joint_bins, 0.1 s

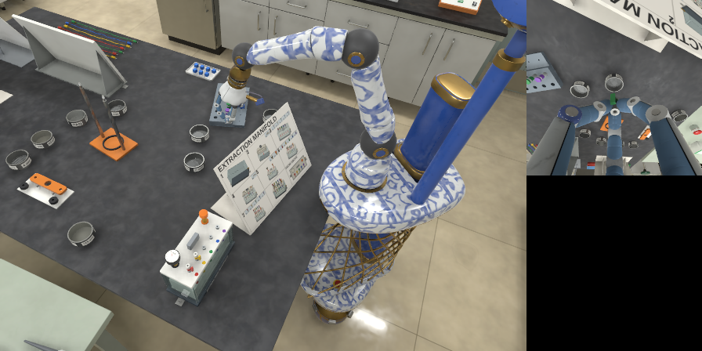R joints 23 18 -17 97 9 52 -69, 472 -297 1104, 22 -13 -97, 88 44 14, 5, tips 0 -11 146, 11 6 146, -7 5 146. Torso joints 575. Base. Camera 706 596 1924, -25 -58 -78, -94 35 4

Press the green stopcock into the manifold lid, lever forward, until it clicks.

118 126 129 125 123 134 145 16 128 128 128 128 128 128 128 128 128 128 128 128 128
